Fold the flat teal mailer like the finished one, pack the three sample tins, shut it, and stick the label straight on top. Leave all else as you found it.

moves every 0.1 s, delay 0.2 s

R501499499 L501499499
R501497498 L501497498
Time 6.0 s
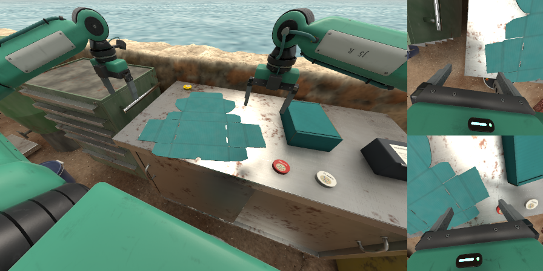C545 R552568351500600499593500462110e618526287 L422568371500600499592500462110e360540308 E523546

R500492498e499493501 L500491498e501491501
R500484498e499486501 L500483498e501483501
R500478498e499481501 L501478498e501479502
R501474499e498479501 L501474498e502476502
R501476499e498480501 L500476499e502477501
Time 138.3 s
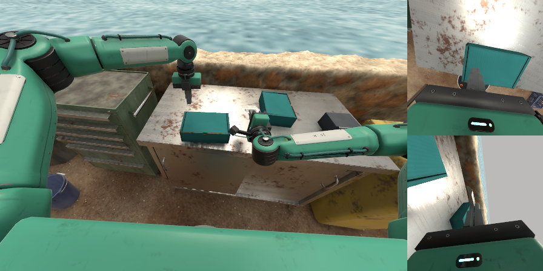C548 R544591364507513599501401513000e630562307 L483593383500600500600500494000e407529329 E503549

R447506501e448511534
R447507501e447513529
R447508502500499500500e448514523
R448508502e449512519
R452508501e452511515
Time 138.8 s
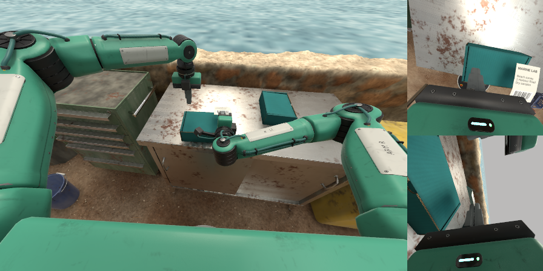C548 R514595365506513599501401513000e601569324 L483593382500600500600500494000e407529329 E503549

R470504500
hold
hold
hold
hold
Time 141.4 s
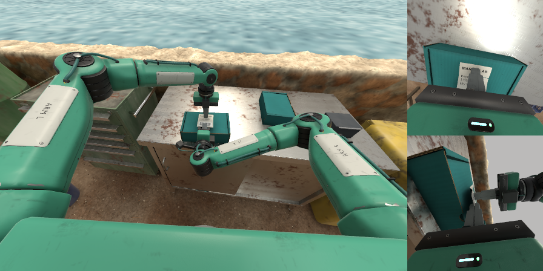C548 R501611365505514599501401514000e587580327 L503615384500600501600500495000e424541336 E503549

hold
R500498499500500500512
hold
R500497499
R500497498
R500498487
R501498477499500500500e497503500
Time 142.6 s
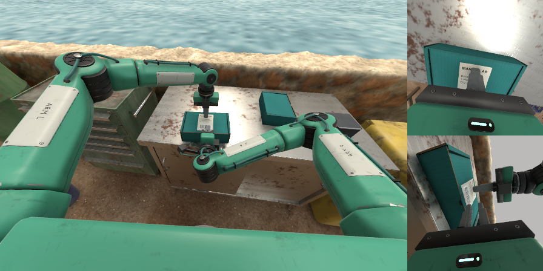C548 R508607355504526596501403526020e594578326 L503615384500600501600500495000e425541337 E503549

R532488496483500501512 L500506498
R532487495483500501500e538482484 L499500497
R531486495484500501513 L499494493
R530486494484501501500 L499494479
R528486492485501500512 L498496468
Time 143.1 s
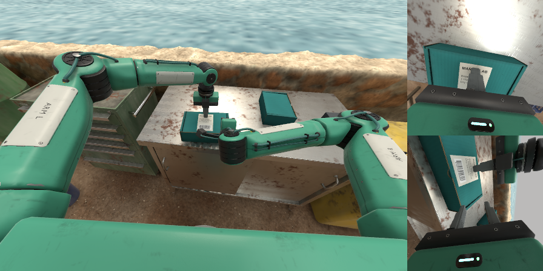C548 R525600352504555583503417555058e615569317 L502614382500600500600500495000e423540335 E503549

R516491494491500500500 L498504476
R505497498 L498511491e500505501
L499510499e503503501
hold
hold
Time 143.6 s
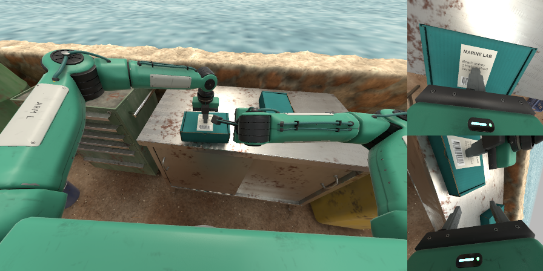C548 R533596351504567575503425566070e623565313 L502615374500600501600500495000e420539335 E503549

hold
hold
L499507500
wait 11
L499506500
L499499498
L499493494
L498493480
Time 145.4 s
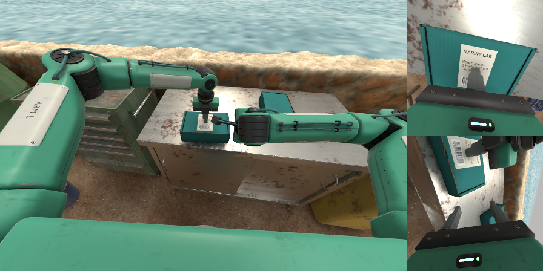C548 R533596351504567575503425567070e623565312 L502615374500600501600500495000e420538335 E503549

L497497468
L498505477
L500511492
L500510499
hold
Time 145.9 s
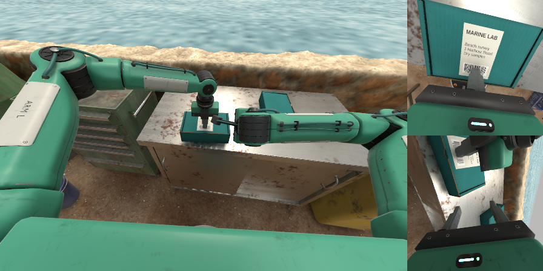C548 R533596351504566575503425566070e623565313 L501615364500600501600500495000e416538334 E503549

hold
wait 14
L500503500
L499485500e500491498
L496465500e496481495
L481459496e481478490
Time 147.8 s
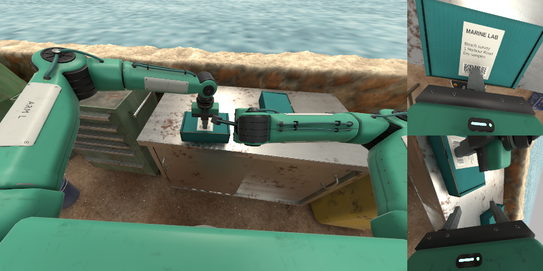C548 R533596351504567574503425567070e623565312 L501613364500600500600500495000e416536333 E503549

L465465492500500500524
L457470491
L457471492500500500540
L458471493500500500540
L462473493500500500530e469491481
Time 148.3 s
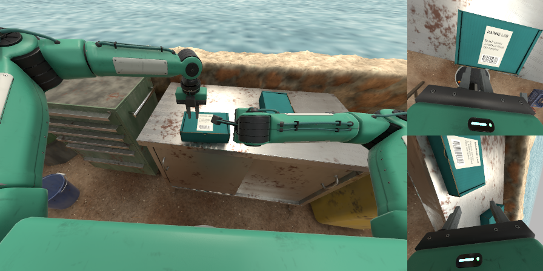C548 R533596351504567575503425566070e623565312 L484594361500600501600500495040e399526325 E503549

L477484494
L493494497
hold
L501500500
hold
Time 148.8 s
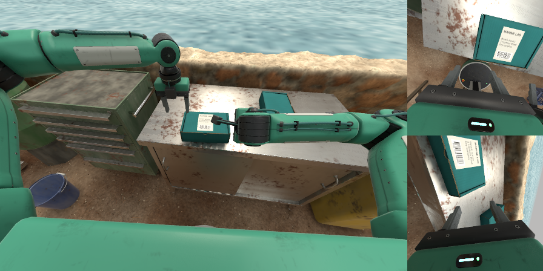C548 R533596351504567575503425566070e623565312 L474587359501600501600499495070e389524319 E503549

hold
R499499498
R499499498 L501500499
L501500499
hold
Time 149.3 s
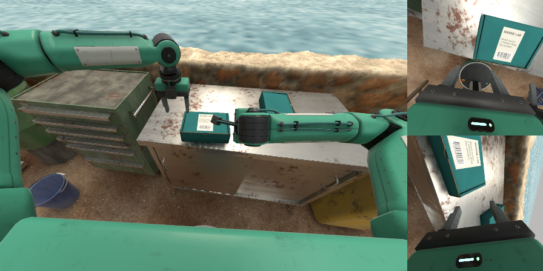C548 R533596350504567575503425566070e623565312 L474587359500600501600500495070e390524319 E503549

hold
hold
hold
hold
hold
